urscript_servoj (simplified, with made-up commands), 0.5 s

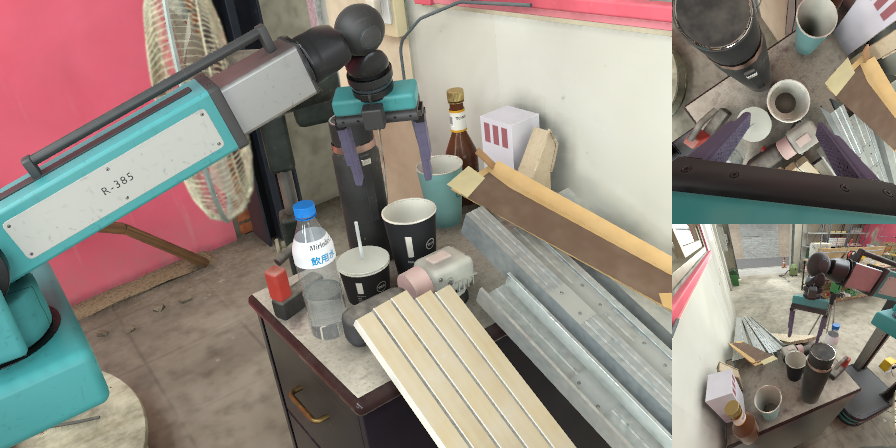R joints 8 104 103 11 -95 127, 695 -39 228, 17 17 -97, 73 -68 1, 107. Torso joints 674. Camera 123 -989 718, 38 81 -45, 85 -50 -17
servoj([0.1423, 1.8188, 0.103, 0.1995, -1.6651, 2.2119])
rq_move(42)
set_torso([0.674])

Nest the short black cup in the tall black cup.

servoj([0.0789, 1.7616, 0.036, 0.1321, -1.6458, 2.2914])
